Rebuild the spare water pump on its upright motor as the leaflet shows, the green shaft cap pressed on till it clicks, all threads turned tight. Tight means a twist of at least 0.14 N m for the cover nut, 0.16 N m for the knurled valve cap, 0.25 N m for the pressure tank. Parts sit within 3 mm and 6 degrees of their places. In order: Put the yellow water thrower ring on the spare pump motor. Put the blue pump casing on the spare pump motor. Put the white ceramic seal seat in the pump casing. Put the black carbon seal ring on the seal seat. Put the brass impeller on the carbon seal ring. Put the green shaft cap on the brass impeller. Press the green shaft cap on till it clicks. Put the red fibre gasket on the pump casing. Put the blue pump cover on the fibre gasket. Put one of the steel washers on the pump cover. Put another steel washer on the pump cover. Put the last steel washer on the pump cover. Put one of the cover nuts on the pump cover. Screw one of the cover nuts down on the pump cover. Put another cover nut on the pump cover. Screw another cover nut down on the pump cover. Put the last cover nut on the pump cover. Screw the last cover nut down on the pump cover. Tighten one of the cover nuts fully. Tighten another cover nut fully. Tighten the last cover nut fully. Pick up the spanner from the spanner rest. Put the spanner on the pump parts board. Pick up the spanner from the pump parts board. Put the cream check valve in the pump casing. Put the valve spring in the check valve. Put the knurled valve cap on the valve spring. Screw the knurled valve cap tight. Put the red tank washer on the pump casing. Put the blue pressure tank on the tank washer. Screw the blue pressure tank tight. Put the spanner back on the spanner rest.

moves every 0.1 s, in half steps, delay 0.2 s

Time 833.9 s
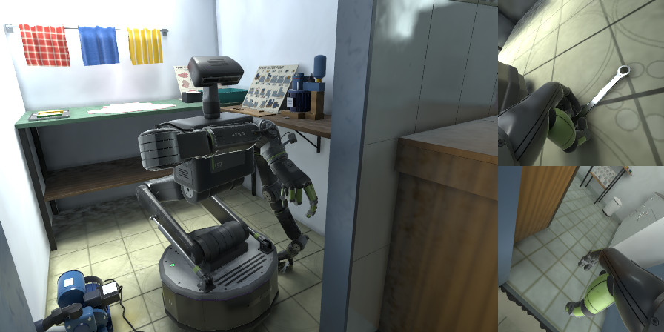C518 R529594439500600500569500427071t514504624i523590625m506590625r491540566l479539560e448543414 L539758584506600495577492437004t518467606i518440607m507456573r490460564l479461558e524640575

Lm500500497
L501500501499502499500t500496498m500500497r500500497
L503496516500514500500m500500497r500500497l500500498
L505494533500528500500
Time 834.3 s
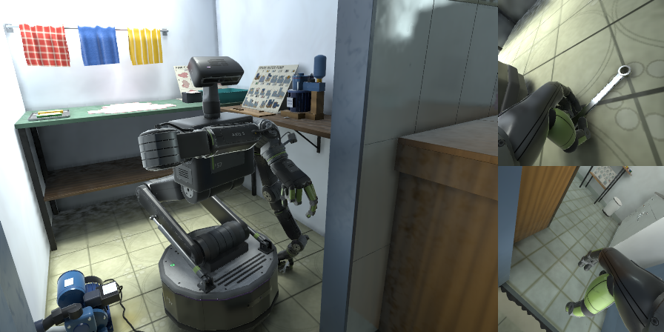C518 R529594439501600500569500427071t514504624i523590625m506590625r491540566l479539560e448543414 L539758584507600495577491437003t518467606i518440607m507456569r491460561l479460555e523640575

L506494540500534500500m500500497r500499497l500500498
L503496540500534500500
L505498536501534501500i501504499m500500497l500499498
L505498536501536501500
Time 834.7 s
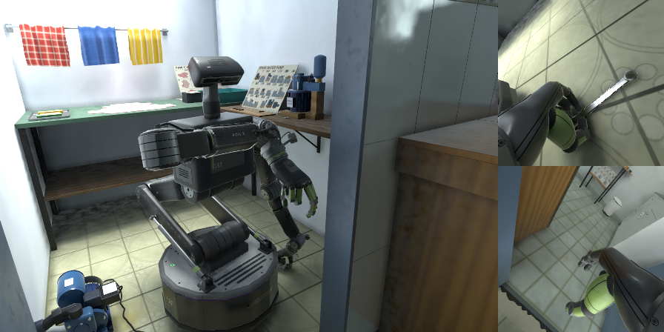C518 R529594439500600500569500428071t514504624i523590625m506590625r491540566l479539560e448543414 L540757591505600493563491423003t518467606i518441607m507456566r491460558l479460553e521639581

L507498534500536500500m500499498r499499499
L508498533500534500500
L510498529501534499500
L508498527501534499500t500495498i500505498r500498499l500499500
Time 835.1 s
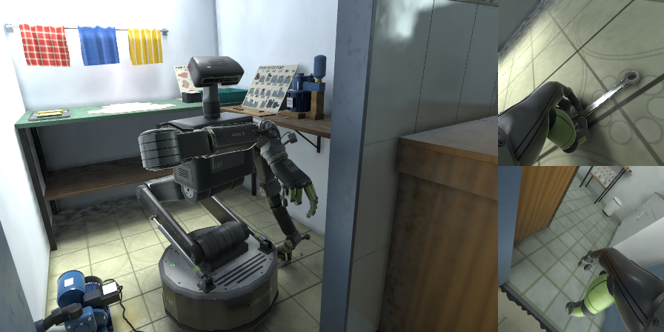C518 R529594439500600500569500428071t514504624i523590625m506590625r491540566l479539560e448543414 L541757599503600492538492408003t518467606i519441608m507455563r490459557l479459551e519639586

L507498526501534501500
L507498523501534501500
L509498522501534499500
L507498520501534499500
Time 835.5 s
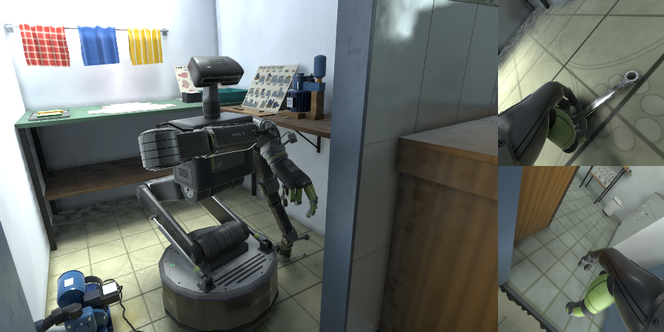C518 R529594439500600500569500428071t514504624i523590625m506590625r491540566l479539560e448543414 L543757604501600493517493402004t517467606i518441608m507455563r490457556l478458551e518637590

L508498517500534500500
L506498513500534500500
L504498513501534499500
L504498510501534499500
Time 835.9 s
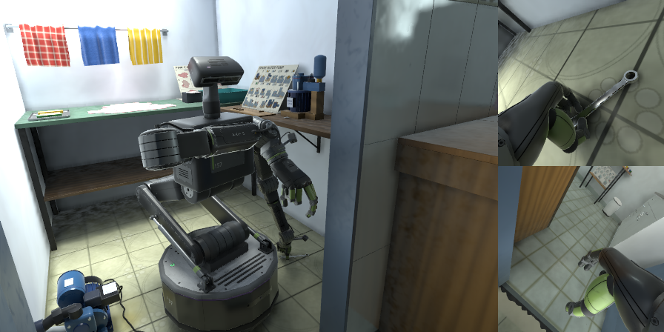C518 R529594439500600500569500428071t514504624i523590625m506590625r491540566l479539560e448543414 L544757608499600493491493401004t517467606i518441608m507455563r490457556l478458551e517636593

L505498509501534501500
L504498507501534501500
L501498504501534499500
L499498501501534499500
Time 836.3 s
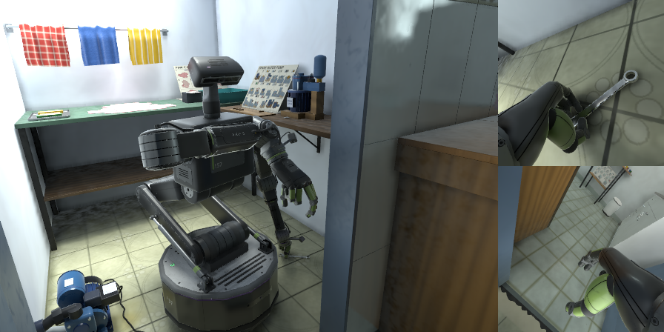C518 R529594439500600500569499428071t514504624i523590625m506590625r491540566l479539560e448543414 L545757610497600494466493406004t517467606i518441608m507455563r490457556l478458551e516635595

L500498500501534499500
L499498499500534500500
L497498497500534500500
L496498496501534499500
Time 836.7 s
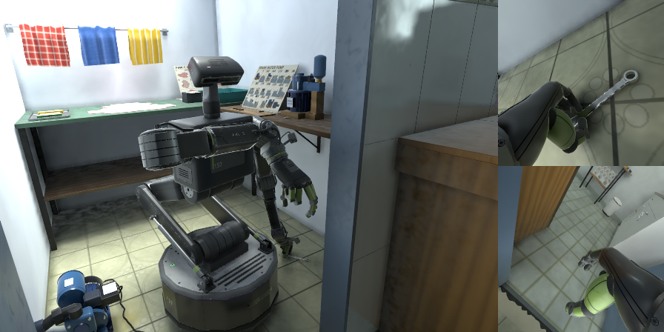C518 R529594439500600500569499428071t514504624i523590625m506590625r491540566l479539560e448543414 L545757610497600496444494418004t518467606i518441608m507455563r490457556l478458551e515635597

L493498495501534499500
L492500494500532500500
L495500497500520500500
hold
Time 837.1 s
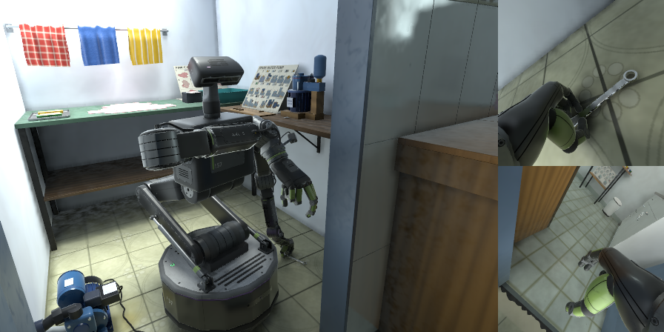C518 R529594439500600500569499428071t514504624i523590625m506590625r491540566l479539560e448543414 L543757609496600497425495434004t517467606i518441608m507455563r490457556l478458551e514634599

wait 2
Lt500497499i500502499
Lt501500500i500501500
Lt500502500i500498500
Lt500505501i499495500
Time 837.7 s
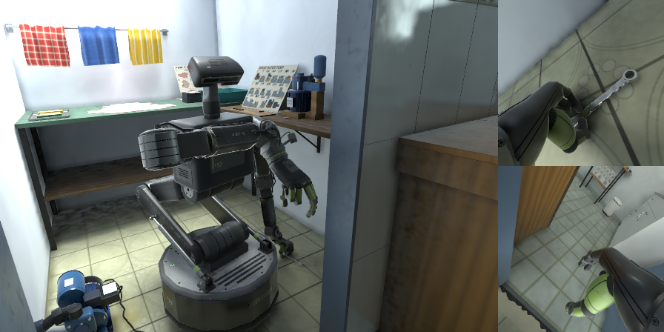C518 R529594439501600500569499428071t514504624i523590625m506590625r491540566l479539560e448543414 L543757609496600497421495439004t518467607i518441608m507455563r490457556l478458551e513634599

Lt499511500i499488500m500501503r500501502l500501501
Lt499509500i499489500m500501507r500503503l501502505
Li499493500m500501509r500501505l500501503
Lr500501503l501502506
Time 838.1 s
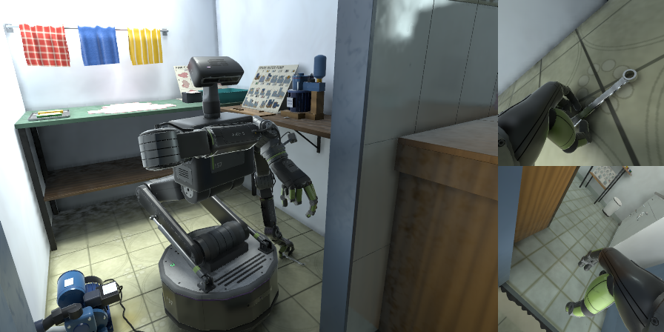C518 R529594439501600500569499428071t514504624i523590625m506590625r491540566l479539560e448543414 L543757609496600497421495439019t517477607i517430608m507456567r490459558l479460554e513634599

L504490499m500500505r500500502
L507476496r500499504e509480535
L518472484501498499500r500500504l500500502e515480532
L533484462503494497500
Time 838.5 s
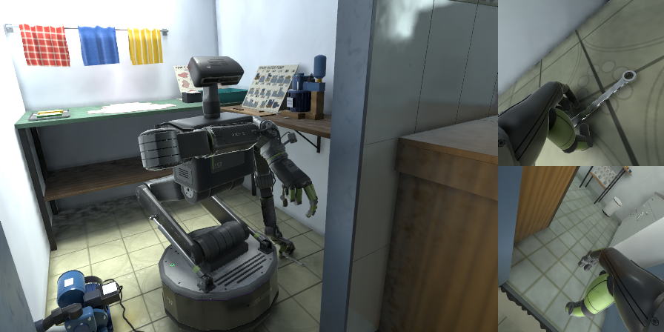C518 R529594439501600500569499428071t514504624i523590625m506590625r491540566l479539560e448543414 L544755608496600497421495439020t517477607i517429608m507457573r490459562l479461558e514632602

L551492446503490497500
L559496440503490497500r500501501
L554496444503490497500r500501501
L545498452503492497500
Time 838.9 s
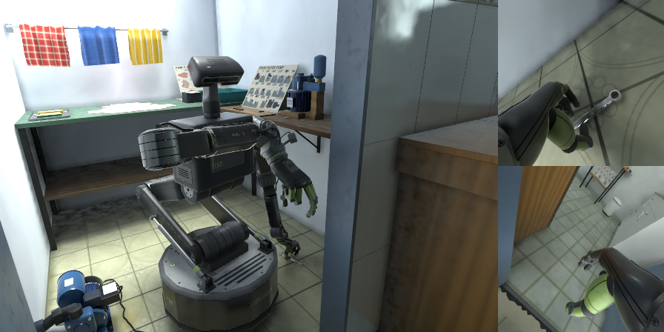C518 R529594439500600500569499427071t514504624i523590625m506590625r491540566l479539560e448543414 L553753599498600499425498434020t517477607i517429608m507457574r490459565l479461559e518633600

L536500462503494497500
L528504472
L518504484
L506502492
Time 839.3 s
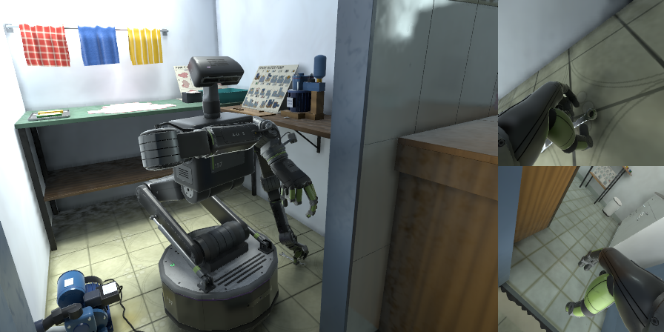C518 R529594439500600500569500428071t514504624i523590625m506590625r491540566l479539560e448543414 L562753590500600500428500431020t517477607i517429608m507457574r490460566l479461559e522636592

hold
L500498500
hold
L501502501
L499510501
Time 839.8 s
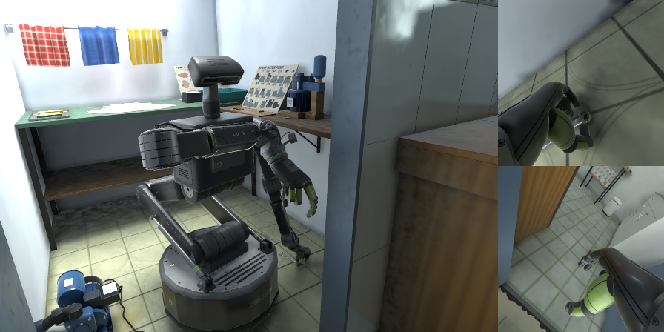C518 R529594439500600500569500428071t514504624i523590625m506590625r491540566l479539560e448543414 L563754589500600500428500431020t517477607i517429608m507457574r490460566l479461559e522636591

L497516500
L499518499500502500500
L500512500
hold
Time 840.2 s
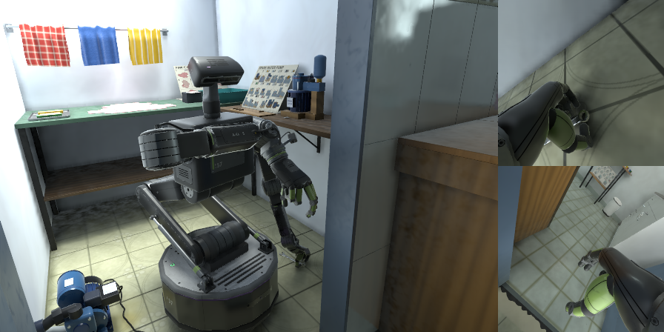C518 R529594439500600500569500427071t514504624i523590625m506590625r491540566l479539560e448543414 L562757589500600500427500431020t517477607i517429608m507457574r490460566l479461559e523638585

hold
hold
L500502500
hold
hold
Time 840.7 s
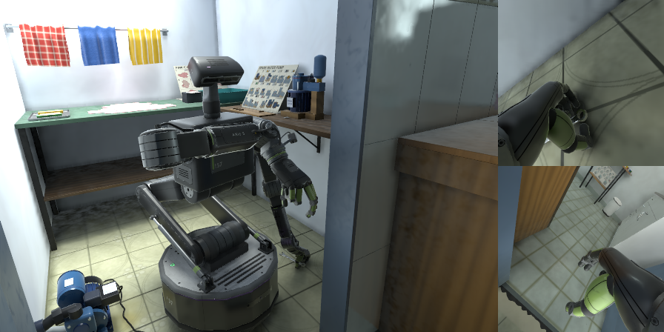C518 R529594439500600500569500427071t514504624i523590625m506590625r491540566l479539560e448543414 L562758589500600500427500432020t517477607i517429608m507457574r490460566l479461559e523638583

hold
Lt500499500
Lt500495500i500505501
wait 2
Li501505500
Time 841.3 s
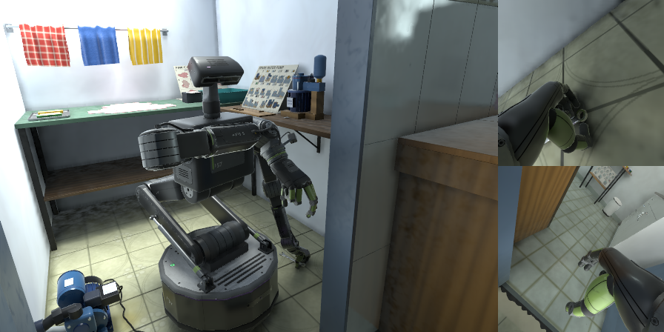C518 R529594439501600500569500428071t514504624i523590625m506590625r491540566l479539560e448543414 L563758590500600501427500431015t517474606i517432608m507457574r490460566l479461559e523639583

Lt501499500i501505500
Lt501498500i501505500
Lt500497500i500505500
Lt500497500i500504500
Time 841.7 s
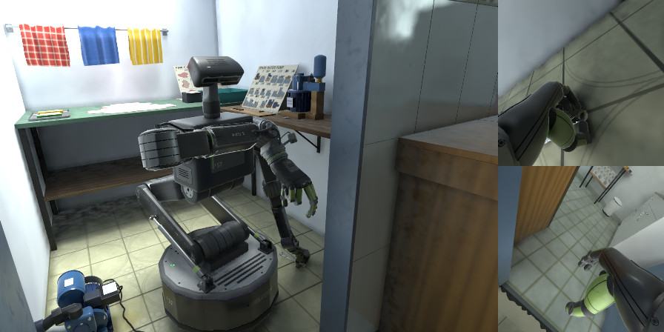C518 R529594439501600500569500428071t514504624i523590625m506590625r491540566l479539560e448543414 L563758589500600500427500431010t517472606i518437607m507457574r490460566l479461559e523639583

Lt500497500i500504500
L499500499t500501500i500501500
Lt501498499i501502499m500500499r500500499l500500499
Lt501496498i501504498m500500497r500500497l501500497
hold
Lt500496498i500506498m500500497r500500497
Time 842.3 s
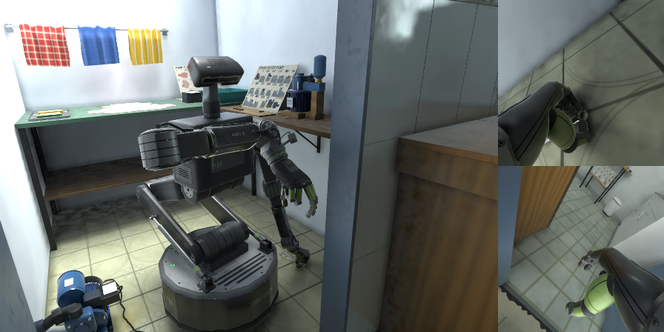C518 R529594439500600500569500427071t514504624i523590625m506590625r491540566l479539560e448543414 L562758589500600500427500432007t517470606i518439607m507457573r490460565l479461559e523639583

Lm500500497r500500497l501500498
Li501506498m500500497l500500498
Lm500500497r500500497l500500498
Lm500500497r500500497l500500498
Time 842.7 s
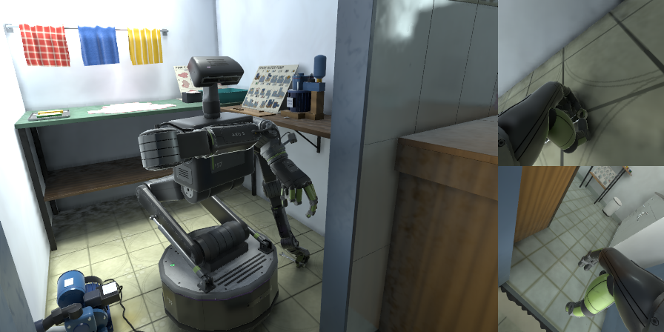C518 R529594439501600500569500427071t514504624i523590625m506590625r491540566l479539560e448543414 L562758589500600500427500432006t518468606i518439607m507456569r491460561l479461556e523639583

L500496500
L500490500m500500497r500499498l500499498
L500484500
L499478501
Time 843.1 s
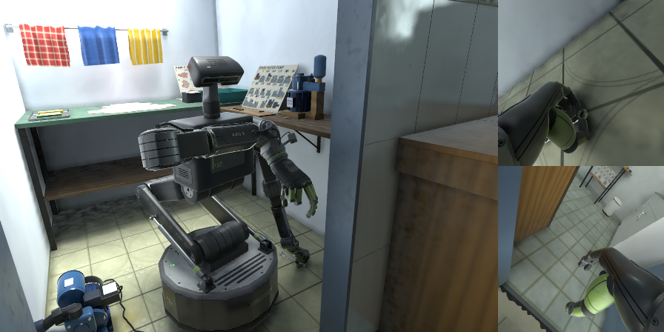C518 R529594439500600500569500428071t514504624i523590625m506590625r491540566l479539560e448543414 L562758589500600500427500432006t518468606i518439608m507456566r491460558l479461553e522638585

L499472501t500497498m500499498r499499499l500499499
L497468503e503480548
L497464505
L494458508m500499500r500499499l500499499
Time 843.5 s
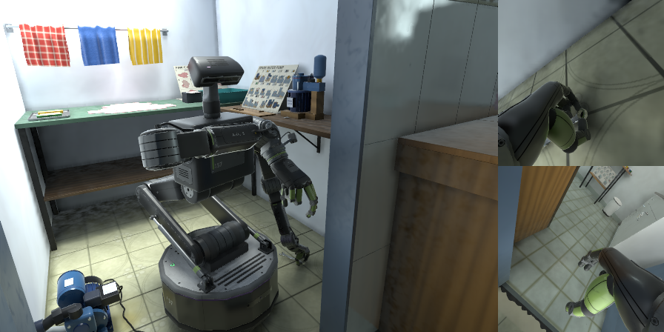C518 R529594439500600500569500428071t514504624i523590625m506590625r491540566l479539560e448543414 L562753589500600500427500431006t518468606i518439608m507456563r490459557l478459552e522635594

L490454509
L487452512
L485450516
L482450519
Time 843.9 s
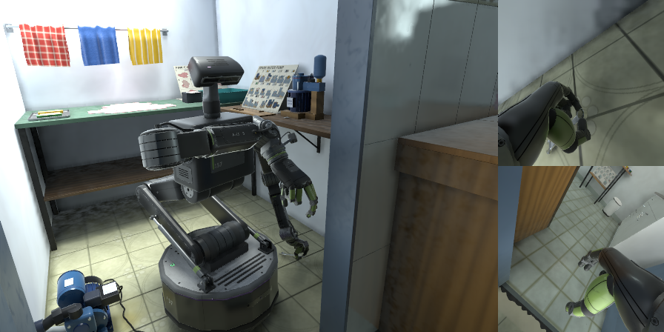C518 R529594439500600500569500428071t514504624i523590625m506590625r491540566l479539560e448543414 L560744591500600500427500431006t518468606i518439608m507455563r490458556l478458551e522629606

L479450521
L476454524e503460545
L473458527
L471460531
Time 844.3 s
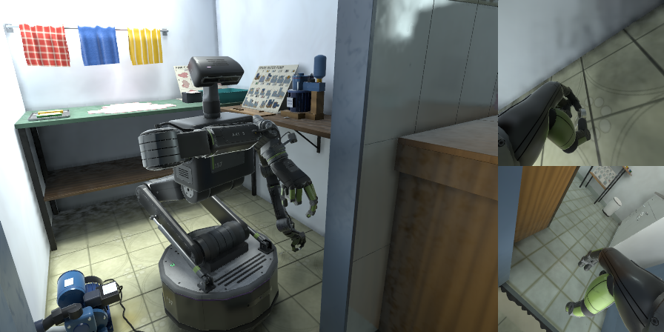C518 R529594439500600500569500428071t514504624i523590625m506590625r491540566l479539560e448543414 L556733595500600500427500431006t518468606i518439608m507455563r490458556l478458551e521620616

L468462534
L468466534
L467470535
L465474536
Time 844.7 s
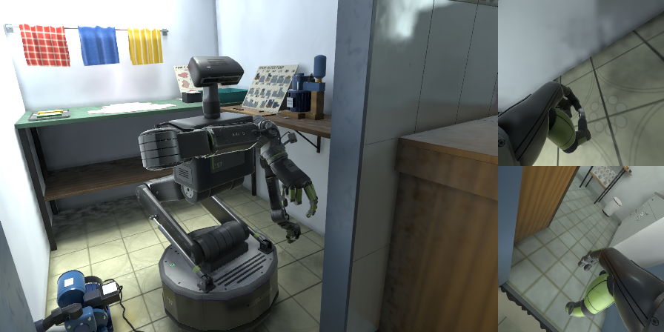C518 R529594439500600500569499428071t514504624i523590625m506590625r491540566l479539560e448543414 L550725602500600500427500431006t518468606i518439608m507455563r490458556l478458551e520612624

L465480536e493470522
L467484535e495474518
L470488532e492478515
L472490528e489484512
